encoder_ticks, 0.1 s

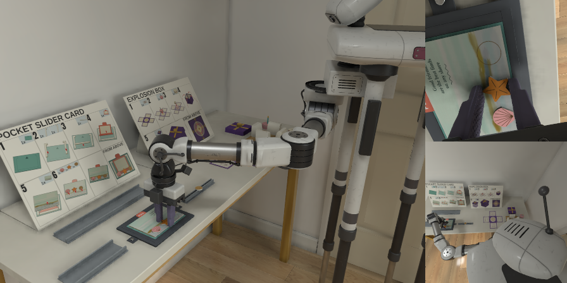R joints -82 90 90 74 90 90 118, 675 441 824, 0 0 -100, -94 33 0, 30. Torso joints 560. Base. Camera 356 1326 1451, 19 -91 -38, -98 -21 1
1113,3077,3066,2885,3069,3078,3391,30,560,0,0,2048

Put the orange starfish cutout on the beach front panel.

1113,3076,3067,2885,3069,3076,3391,45,560,0,0,2048
